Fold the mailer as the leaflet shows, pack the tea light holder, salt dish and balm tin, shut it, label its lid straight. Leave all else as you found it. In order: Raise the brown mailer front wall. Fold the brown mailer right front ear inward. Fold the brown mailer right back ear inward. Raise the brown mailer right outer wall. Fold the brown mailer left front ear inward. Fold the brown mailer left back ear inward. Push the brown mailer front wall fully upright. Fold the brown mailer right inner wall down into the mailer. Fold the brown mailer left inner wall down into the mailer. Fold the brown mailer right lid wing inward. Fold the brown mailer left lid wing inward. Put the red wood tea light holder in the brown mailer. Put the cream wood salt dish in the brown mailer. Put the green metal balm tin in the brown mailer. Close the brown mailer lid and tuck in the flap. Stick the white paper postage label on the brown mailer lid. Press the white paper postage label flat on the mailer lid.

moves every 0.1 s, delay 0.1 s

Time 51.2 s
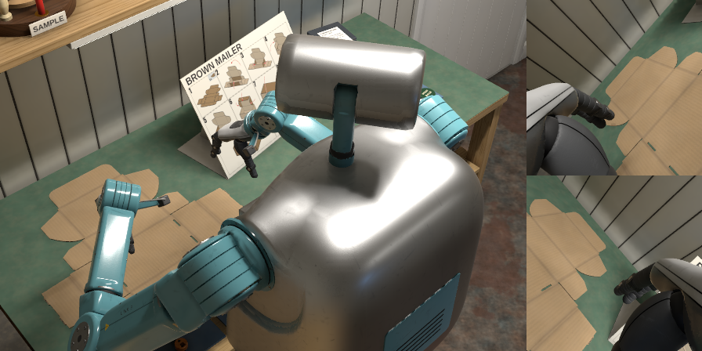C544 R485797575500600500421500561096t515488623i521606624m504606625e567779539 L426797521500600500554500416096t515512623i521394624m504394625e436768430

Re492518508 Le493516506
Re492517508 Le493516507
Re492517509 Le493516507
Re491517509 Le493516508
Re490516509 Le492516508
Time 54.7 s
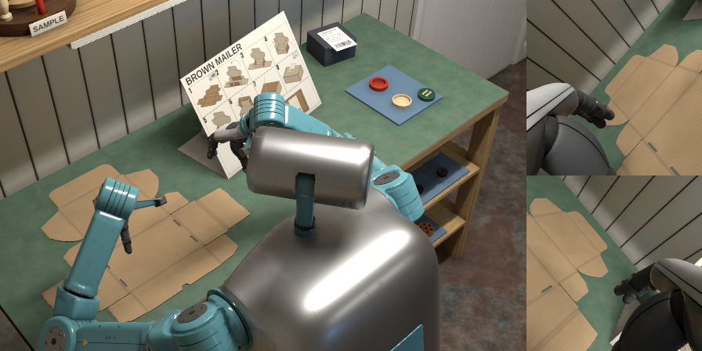C544 R479802578502600498421502561096t515489623i521605624m504606625e554796581 L420802525501600498554498416096t515510624i521395624m504394625e412796450

R464529521498500498500t500506502i500495502m500496501 L465528522498501498500i500501500e499500496
R465528520498500498500t500498500i500501500m500499500 L466528522498501499500
R465528520i500501500 L465528522498501499500t500501500i500499500
R464528520499500498500 L465529522498500499500
R464529519499500498500i500501500m500501500 L465529521498500499500
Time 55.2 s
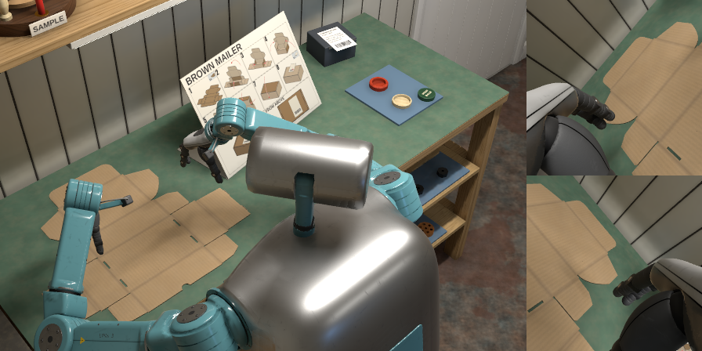C544 R461817588507600495422509561096t515490624i521603625m504604625e543797578 L402817536505600493553491415096t515511623i521396625m504396625e413796452

R466528518499501498500 L468528520498501499500
R470528516499501499500 L471527518498501499500
R476526513499500499500 L477526515
R483526510 L484526511
R489525506 L491525507
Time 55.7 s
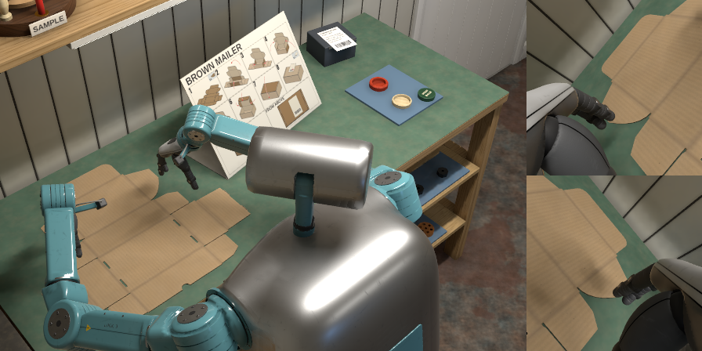C544 R446831595510599492422513562096t515489623i521603625m504604625e531796572 L388831544507599490552488415096t515511623i521396625m504396625e416796460

R494525502 L495524504500500500500
R497524500 L498524503
R499522501 L500522502
R499514501 L500514501
hold
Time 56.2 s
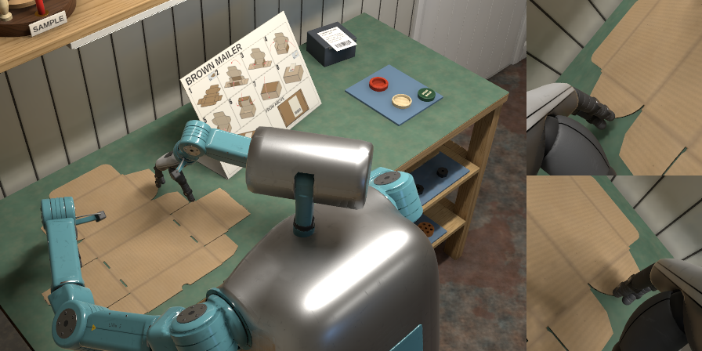C544 R445842596510599492422513562096t515489623i521603625m504604625e530799569 L387842545507599489551487415096t515511623i521396625m504396625e418800461

hold
hold
R503499499 L503500500
R505498499 L505499499500499501500
R504499499 L504499499
hold
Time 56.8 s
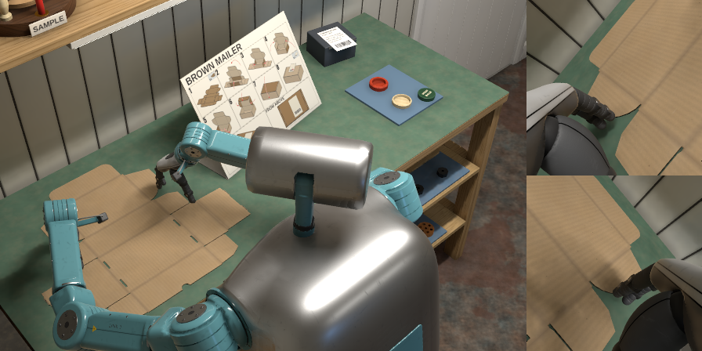C544 R446842596510599493422512562096t515489623i521603625m504604625e531800570 L388842545506599490552488416096t515511623i521396625m504396625e418801460

hold
hold
hold
R500502500 L500502500
R500505500 L500505500
R500506500 L500506500
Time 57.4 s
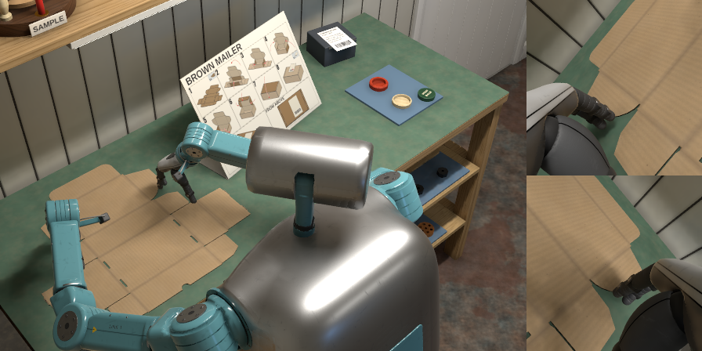C544 R446843596510599492422512562096t515489623i521603625m504604625e531800570 L388843545506599490552488416096t515511623i521396625m504396625e418801460

R500506500 L500506500500501500500
R501506500 L500506500
R501506500 L500506500
R500505501 L500506500
R499505501 L500506500
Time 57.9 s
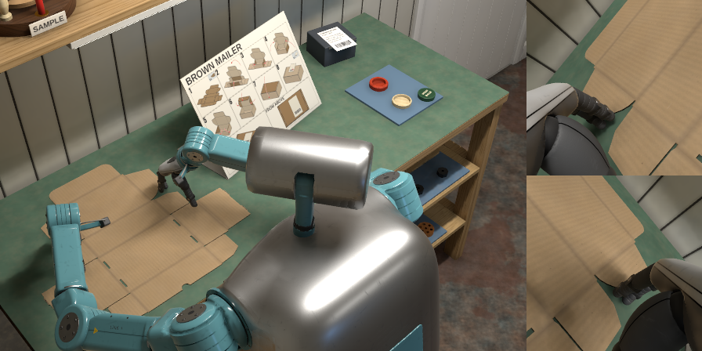C544 R446846596510599492422512562096t515489623i521603625m504604625e531802569 L388846545506599490552488415096t515511623i521396625m504396625e419802460

R500505500 L500506500
R500500500 L500500500
hold
hold
R501500500
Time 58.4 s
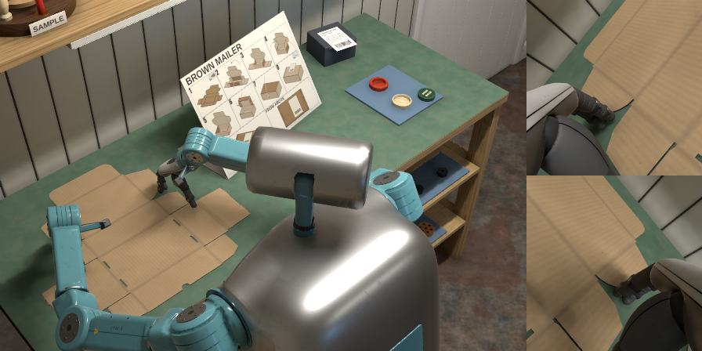C544 R446846596510599493422512562096t515489623i521603625m504605625e531802569 L388846545506599490552488415096t515511623i521396625m504396625e419802460

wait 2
Lm500499500
R500501499 L501501501500500499500
R499502498 L502501502
R498502494 L503502503
R499502489499501500500 L503502503
R506502486 L505502503
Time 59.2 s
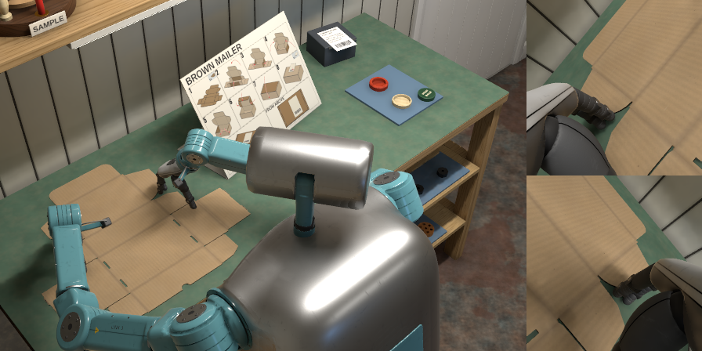C544 R446846593509599492423512562096t515489623i521603625m504605625e531803568 L389846546506599490552488415096t515511623i521396625m504396625e419802461

R514502487m501499500 L508502503499500499500
R519503487 L512502501
R520503487499501500500m500498500 L515502499
R521502487 L517502494m501501501
R522502488499501499500 L519502489m501502501
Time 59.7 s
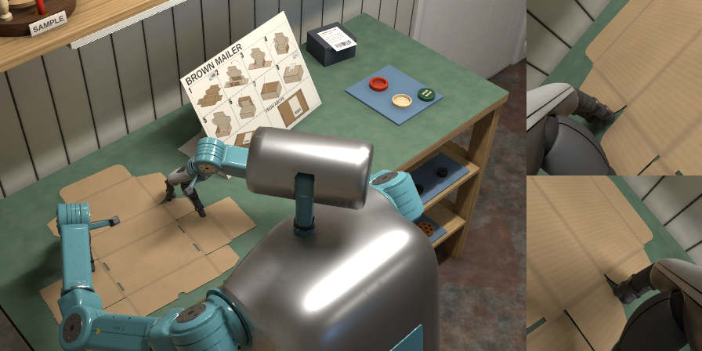C544 R454846587508599492423511563096t515489623i521604625m504605625e541808570 L395846546506599490552488415096t515511623i521396625m504394625e420804460

R522502489m500498500 L521502487499501499500
R522502490499501498500 L521502487499502499500m501503500
R522502490499502498500 L521503488
R522502491m500500501 L521502489499501499500m500503500
R523503492499501499500 L522502490499501499500i500501500
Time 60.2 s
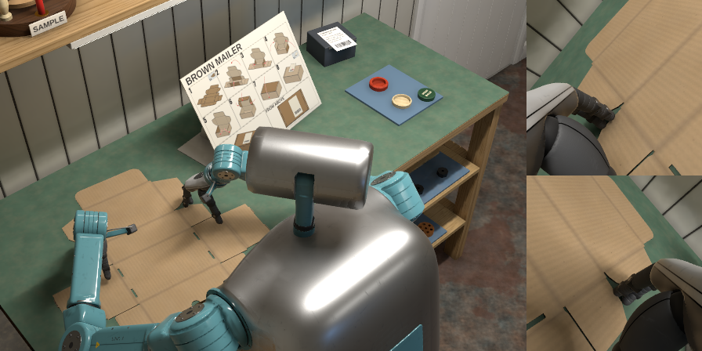C544 R466846582508599492425511565096t515489623i522604625m504603625e552812571 L406846540506599490550488414096t515511623i521395625m505395625e420809453

R524503493499501499500m500501500 L523502491
R524503494499502499500i499500500 L523502492499501499500
R524503495 L523502493499502499500
R525502496 L523502494
R525502497499501498500 L523502495499501500500i500501500
